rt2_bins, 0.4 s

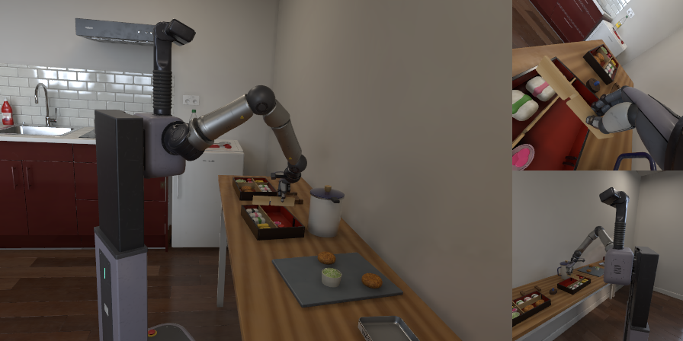R 452 -234 107, 0 5 -100, 48 88 4, 0, tips 13 33 104, 20 45 105, 5 45 105, -8 36 47. Base. Camera -490 -1211 557, 61 75 -25, 78 -62 7

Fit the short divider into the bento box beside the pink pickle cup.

0 128 127 127 123 129 138 255 128 128 128 128 128 128 128 128 128 128 128 128 128 128 128
